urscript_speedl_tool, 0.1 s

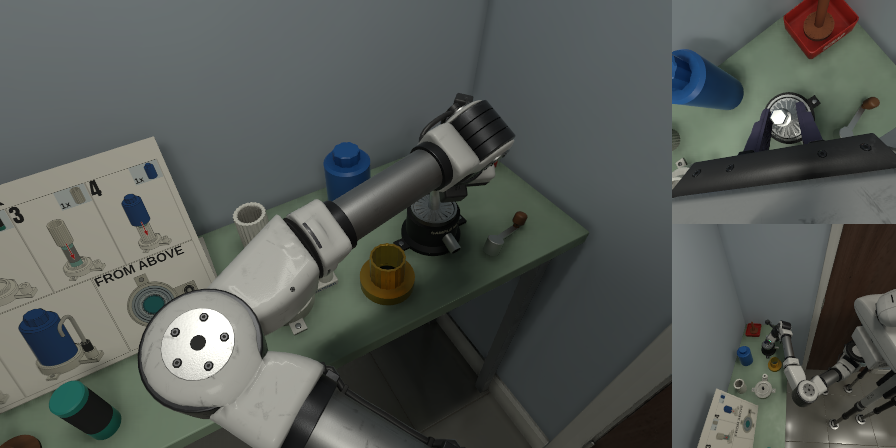R 132 482 521, -3 83 55, 100 0 5, 33. Camera 601, -5 73 68, 100 7 0

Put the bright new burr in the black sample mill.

speedl(in_tool([0.000, 0.000, 0.000, 0.00, 0.00, 0.00]), a=5)
rq_move(150)
